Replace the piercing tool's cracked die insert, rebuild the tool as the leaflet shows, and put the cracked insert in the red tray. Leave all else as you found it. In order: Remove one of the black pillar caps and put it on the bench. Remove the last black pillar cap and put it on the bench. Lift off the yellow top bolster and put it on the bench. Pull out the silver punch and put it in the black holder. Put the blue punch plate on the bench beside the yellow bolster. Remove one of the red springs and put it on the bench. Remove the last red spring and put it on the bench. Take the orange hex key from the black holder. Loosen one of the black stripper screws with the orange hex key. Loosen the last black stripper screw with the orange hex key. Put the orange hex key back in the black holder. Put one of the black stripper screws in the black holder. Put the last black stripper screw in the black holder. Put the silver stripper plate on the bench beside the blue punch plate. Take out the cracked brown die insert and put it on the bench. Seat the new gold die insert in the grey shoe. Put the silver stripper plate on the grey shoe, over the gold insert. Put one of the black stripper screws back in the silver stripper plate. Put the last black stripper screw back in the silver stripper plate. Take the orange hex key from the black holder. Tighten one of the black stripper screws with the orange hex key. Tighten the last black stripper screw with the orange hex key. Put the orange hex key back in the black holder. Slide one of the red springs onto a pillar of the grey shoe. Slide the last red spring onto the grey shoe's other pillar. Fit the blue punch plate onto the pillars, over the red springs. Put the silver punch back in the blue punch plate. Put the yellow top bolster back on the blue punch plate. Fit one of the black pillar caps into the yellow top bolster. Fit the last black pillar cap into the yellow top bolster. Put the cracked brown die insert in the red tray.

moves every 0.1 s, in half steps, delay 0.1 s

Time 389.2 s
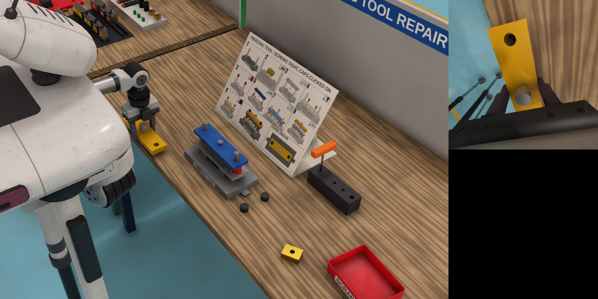C541 R433786590500600500583500556056e367721529

R501500498
R501494498
hold
hold
hold
R500490500
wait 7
R498498499500500500514
hold
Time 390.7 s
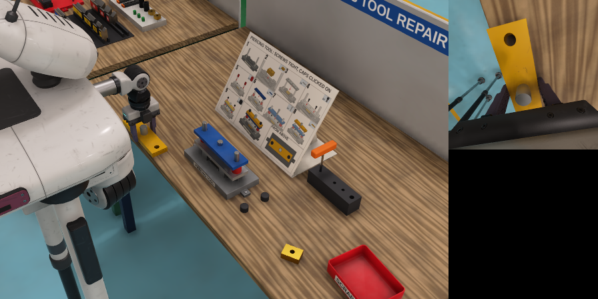C541 R433787590500600500583500556056e367721529

hold
hold
hold
R501502498
R501500498
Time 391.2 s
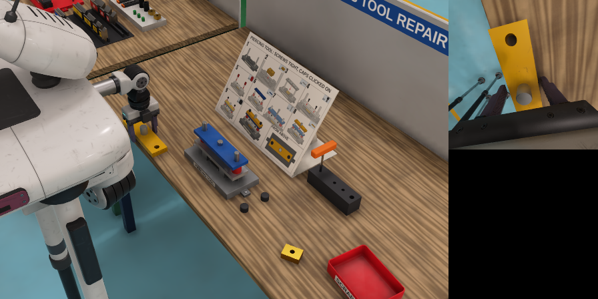C541 R433786590500600501583500556070e367721529

R501492498
R501478498
R501456498
R503436499
R508420496
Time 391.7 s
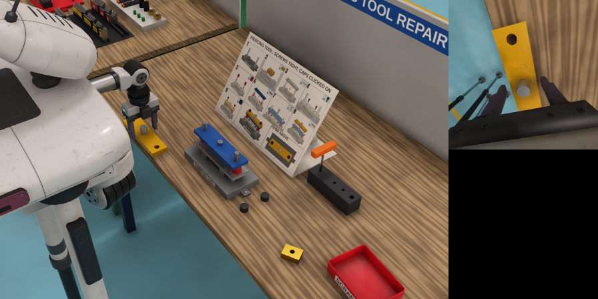C541 R433778589500600501582500557070e367717529

R520414489
R541418475
R563426461
R580440451
R589454445
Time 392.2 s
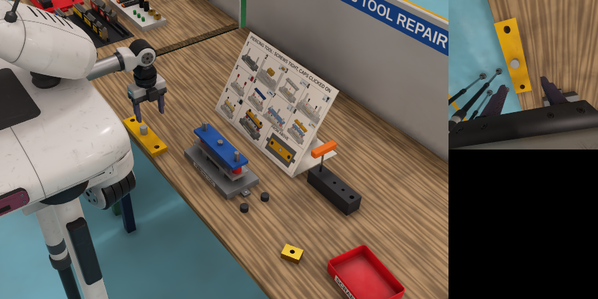C541 R443760584500600501582499557070e369708531

R594466441
R594474441
R595476439e553488539
R595478439
R597478440
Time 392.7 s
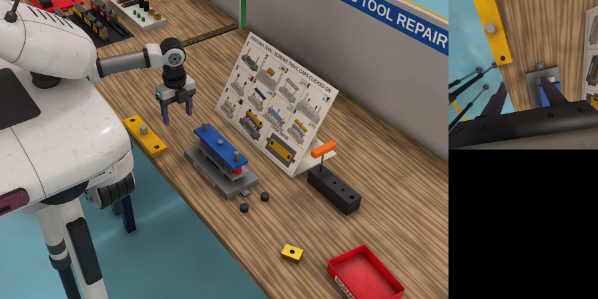C541 R467752569500600501582500557070e380702540

R597480440
R597488440
R593500443
R577520451
R557538464
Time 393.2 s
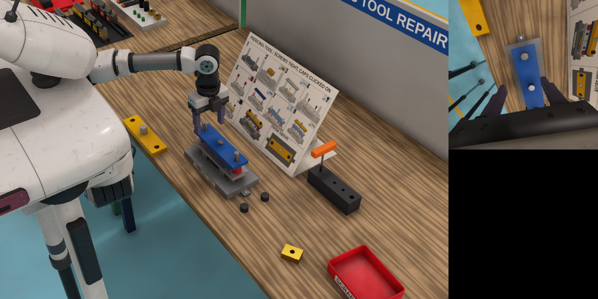C541 R491749554500600501582500557070e400697550

R530548482
R512548494
R500538500
R500524500
R500512500
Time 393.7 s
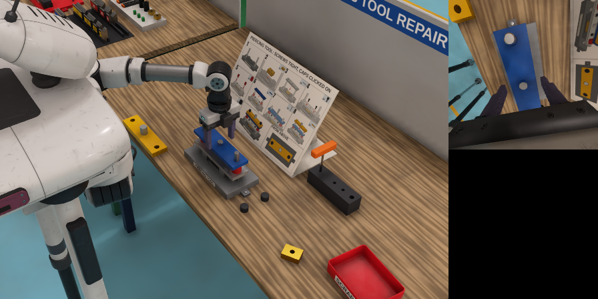C541 R496760551500600500582500557070e407701553

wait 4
R500500500500500500460
R500500500500500500460
R500500500500500500460
hold
R500500500500500500460
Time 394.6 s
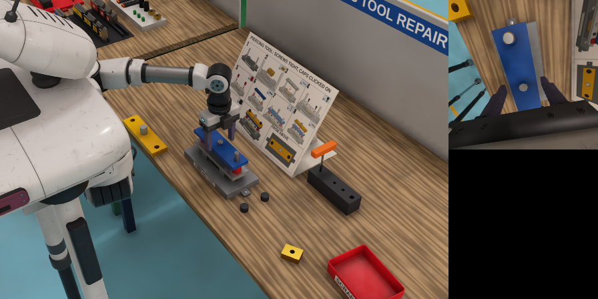C541 R496761551500600500582500557065e407702553

R500500500500500500460
R500500500500500500464
hold
hold
hold
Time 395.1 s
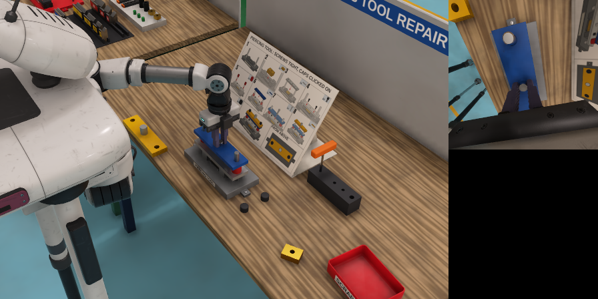C541 R496761551500600500582500557017e407702553

R500496500
R500484500
R500470500
R500448500
R500432500
R501420498
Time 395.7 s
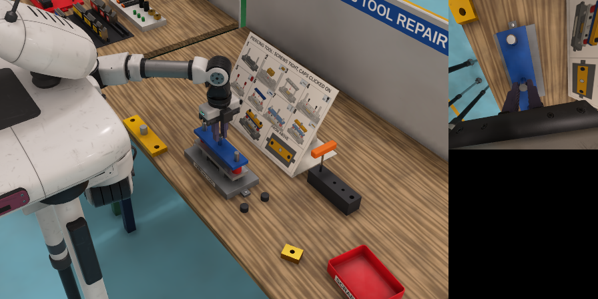C541 R496753551500600500582500557017e407699552

R506422495
R521432480
R542450463
R566474443
R584498431
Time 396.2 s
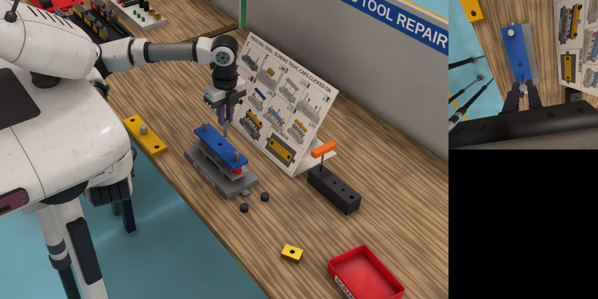C541 R504737544500600500582500557017e416689552

R593516428
R596524430
R599526434
R600526440
R605528443
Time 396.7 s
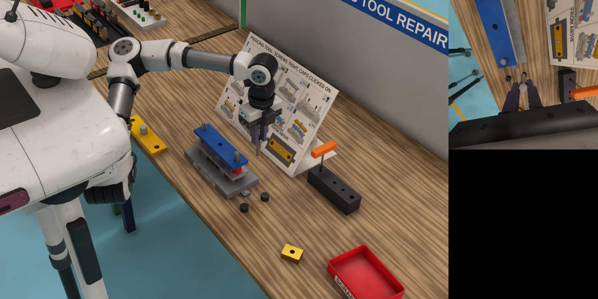C541 R529742527499600500582500557017e443688553

R607528447
R608528453
R610528457499500497500
R611528462
R613528466
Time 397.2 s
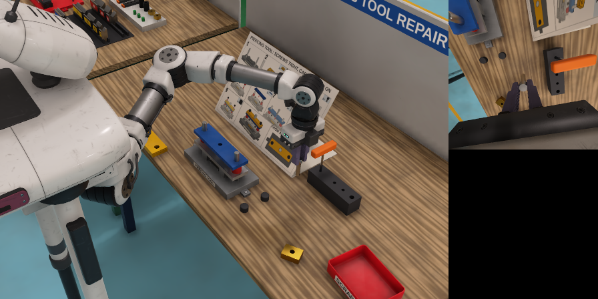C541 R556749515500600500582500557017e472692545

R612526471
R612526475
R605524482
R591522487
R566514492
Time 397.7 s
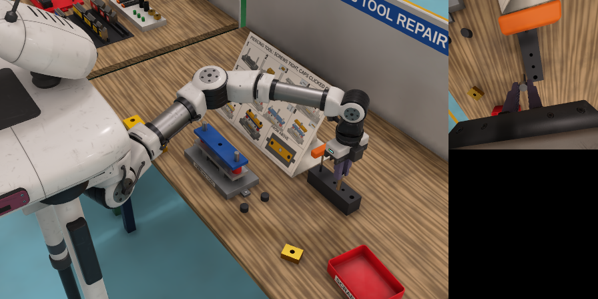C541 R581755509499600500582501557017e492697533

R543510498
R520504502
hold
hold
hold
hold
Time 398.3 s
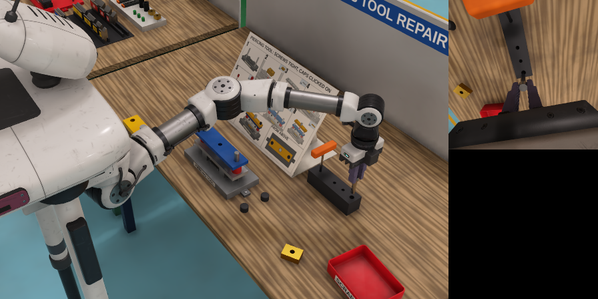C541 R589757509500600500582500557017e500700525

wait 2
R500508500
R501516503497500501500
R501524503
R501526503
R502524501
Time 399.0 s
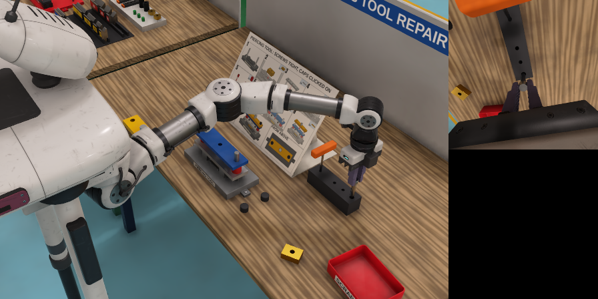C541 R589761509500600499583501557017e501701525

R502518501
R500510500
hold
hold
hold
R500512500
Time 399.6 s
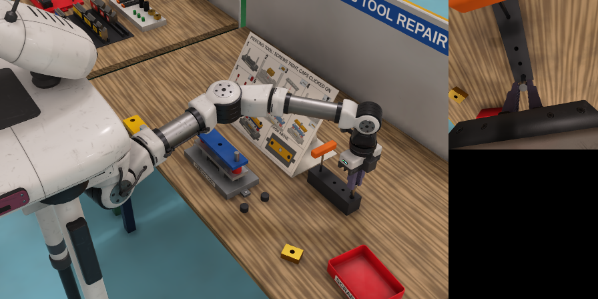C541 R589764509500600499582501557017e501703526

R500528500
R499544502
R502548501
R500542500
R500528500
